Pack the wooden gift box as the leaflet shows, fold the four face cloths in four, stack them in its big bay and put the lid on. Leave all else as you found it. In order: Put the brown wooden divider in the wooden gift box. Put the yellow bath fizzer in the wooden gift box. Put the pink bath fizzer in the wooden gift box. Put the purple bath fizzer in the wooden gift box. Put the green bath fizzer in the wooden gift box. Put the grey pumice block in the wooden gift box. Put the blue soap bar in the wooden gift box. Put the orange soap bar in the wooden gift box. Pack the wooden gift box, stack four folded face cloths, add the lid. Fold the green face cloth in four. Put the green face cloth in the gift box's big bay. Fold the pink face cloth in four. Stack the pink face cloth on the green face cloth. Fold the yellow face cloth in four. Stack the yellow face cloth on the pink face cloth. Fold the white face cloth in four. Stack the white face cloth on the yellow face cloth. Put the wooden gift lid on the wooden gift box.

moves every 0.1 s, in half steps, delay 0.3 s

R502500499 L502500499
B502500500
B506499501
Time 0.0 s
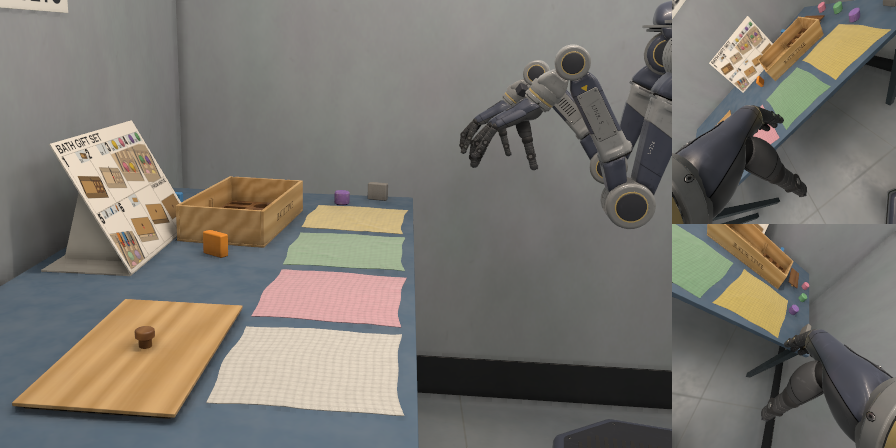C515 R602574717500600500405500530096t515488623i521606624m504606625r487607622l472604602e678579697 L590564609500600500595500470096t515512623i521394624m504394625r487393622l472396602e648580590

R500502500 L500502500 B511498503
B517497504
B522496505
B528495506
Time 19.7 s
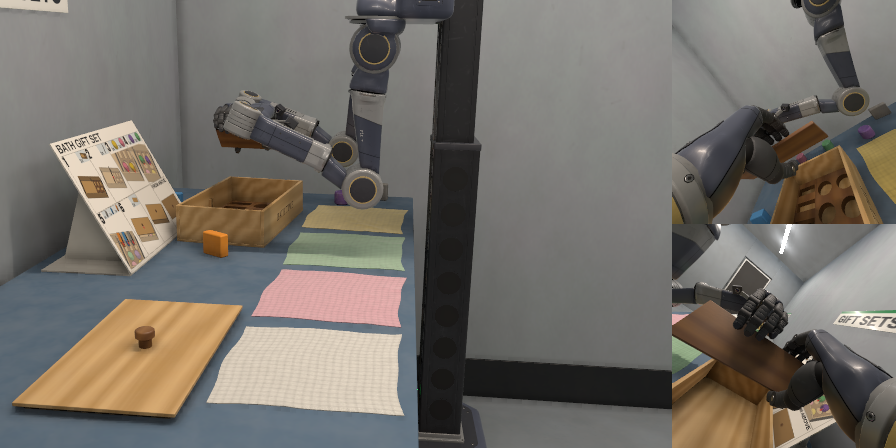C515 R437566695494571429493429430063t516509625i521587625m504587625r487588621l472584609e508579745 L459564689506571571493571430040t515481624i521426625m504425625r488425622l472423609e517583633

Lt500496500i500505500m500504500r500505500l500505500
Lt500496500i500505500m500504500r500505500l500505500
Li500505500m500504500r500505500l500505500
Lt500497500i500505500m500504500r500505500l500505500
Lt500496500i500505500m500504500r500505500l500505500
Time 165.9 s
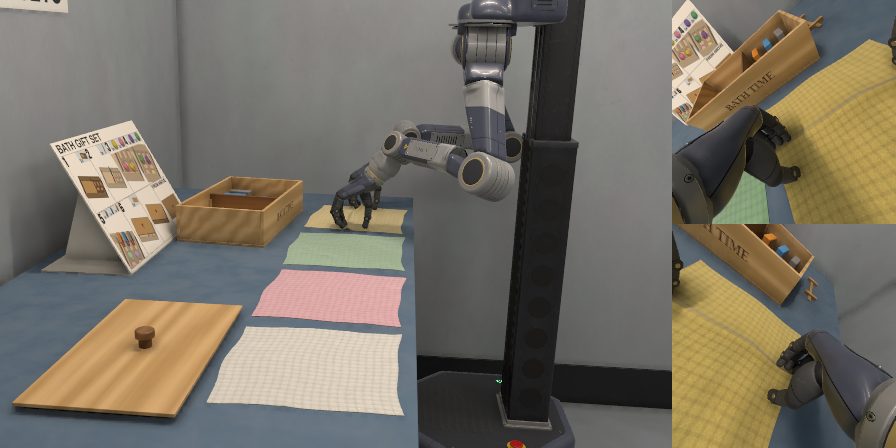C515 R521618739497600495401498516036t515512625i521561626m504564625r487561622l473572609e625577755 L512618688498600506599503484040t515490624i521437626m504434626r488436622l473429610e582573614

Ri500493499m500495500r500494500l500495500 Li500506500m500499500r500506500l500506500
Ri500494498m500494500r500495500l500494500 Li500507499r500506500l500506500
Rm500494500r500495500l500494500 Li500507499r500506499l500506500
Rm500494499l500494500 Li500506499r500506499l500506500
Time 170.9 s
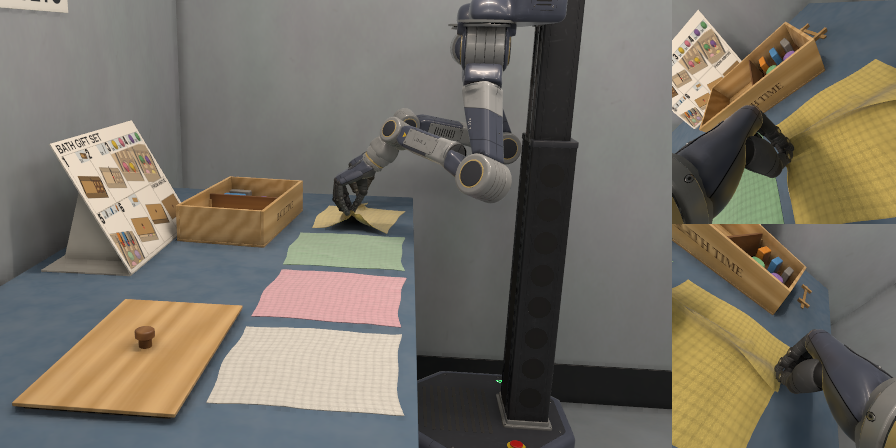C515 R520609740496600495401497516000t514543624i521552626m504550625r487552621l472554610e622578756 L511609688498600506599503484000t514463622i520455624m504450624r488453622l473451609e581574616

Rt501491500m500509500r500508499l501509499
hold
Rr500501500
Rl500501500
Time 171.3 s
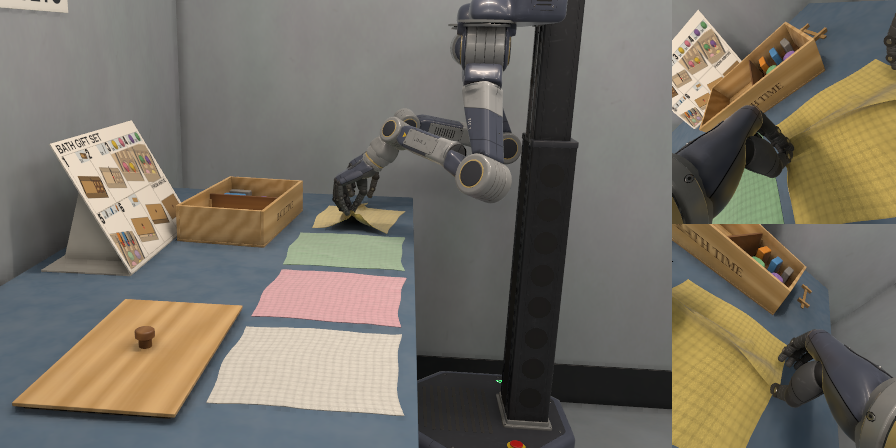C515 R520609740496600495401497516039t515519624i521574626m504572626r487574622l472574610e622578756 L511609688498600506599503484000t514463622i520455624m504450624r488453622l473451609e581574616

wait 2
R502504499
hold
R504504499
R504504501
R502504500
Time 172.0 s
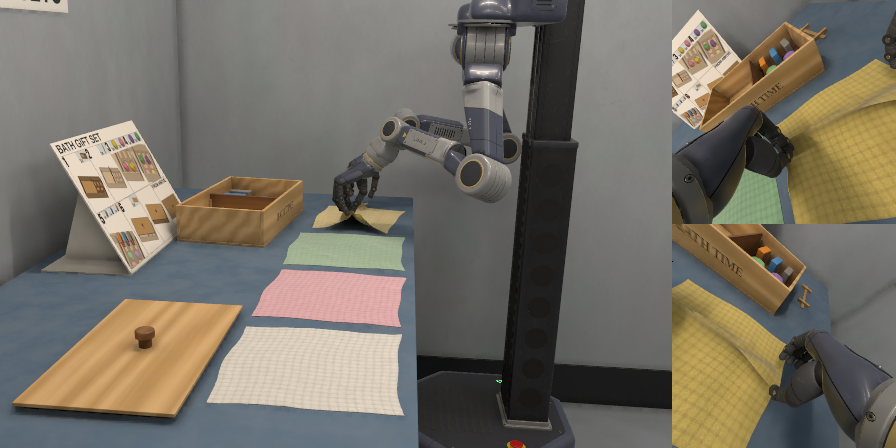C515 R520610740496600495401497516042t515518625i521576625m504575626r487576621l472578609e622578756 L511609688498600506599503484000t514463622i520455624m504450624r488453622l473451609e581574616

R502504499
R504504499
R504506501
R502508500
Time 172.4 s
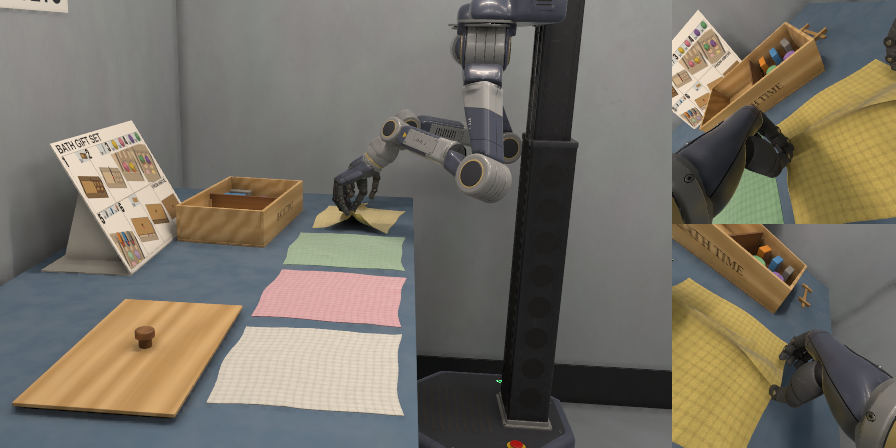C515 R520610739496600495401497516042t515518625i521576625m504575626r487576621l472578609e623578756 L511609688498600506599503484000t514463622i520455624m504450624r488453622l473451609e581574616

R502512500
R502516500
R502522500
R502524500
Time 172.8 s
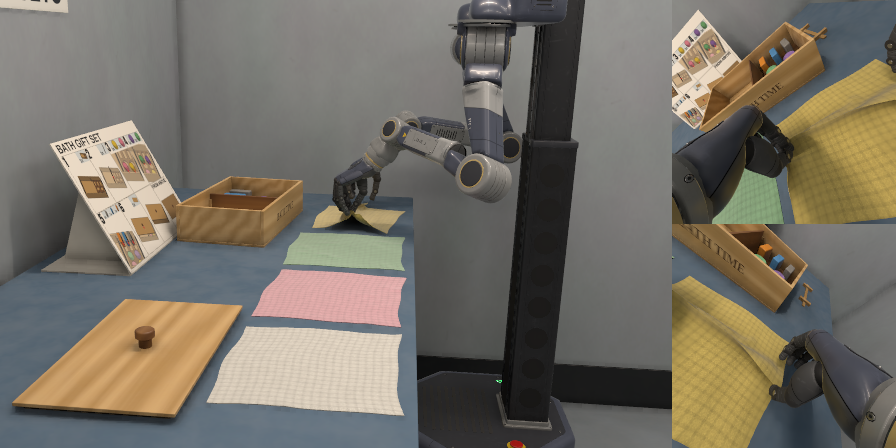C515 R521611739496600495401497516042t515518625i521576625m504575626r487576621l472578609e624577756 L511609688498600506599503484000t514463622i520455624m504450624r488453622l473451609e581574616

R500522500
R500518500
R502514500
R502510500
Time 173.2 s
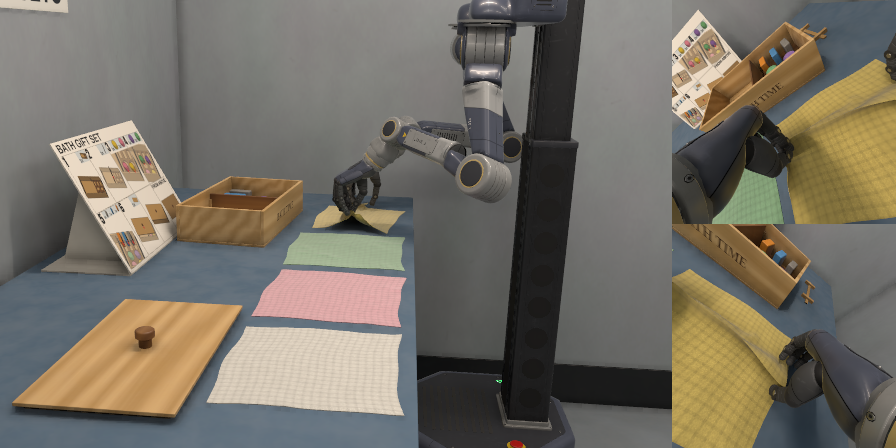C515 R521615739496600495401497516042t515518625i521576625m504575626r487576621l472578609e625577755 L511609688498600506599503484000t514463622i520455624m504450624r488453622l473451609e581574616

R500506500
hold
Rt500501500
hold
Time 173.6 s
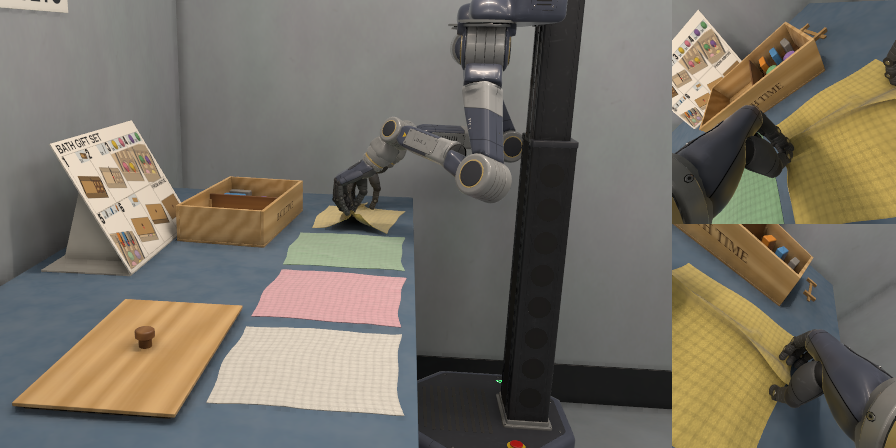C515 R521618739496600495401497516042t515518624i521576625m504575626r487576621l472578609e625577755 L511609688498600506599503484000t514463622i520455624m504450624r488453622l473451609e581574616

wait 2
Rt499492500i500508500m500509500r500508500l500508500
Rt499481499i500516500m501519499r500516500l500516498
Rt500469498i500523500m501528499r500522500l500521495
Rt500465495i500521499m500523499r500521500l500517494
Rt501469493m500512500
